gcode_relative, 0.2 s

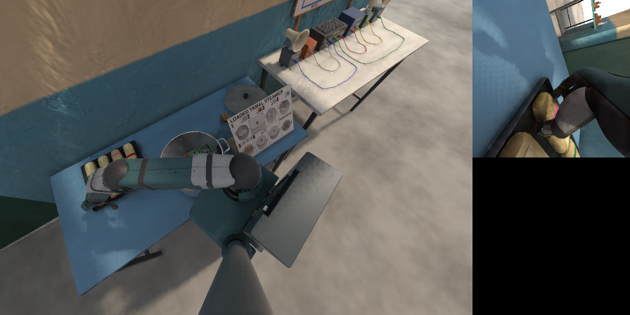R 630 484 23, 46 -14 -88, 28 96 0, 26, tips 15 18 124, 15 75 125, 6 43 69. Base. Head -51 66. Camera -22 127 889, 26 -32 -91, -77 -63 0

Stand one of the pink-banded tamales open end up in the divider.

G91 G1 X1.4 Y0.3 Z7.9 A0.0 B0.0 C-0.3 S11.3
M100 (middle) 0.0 0.1 -2.4
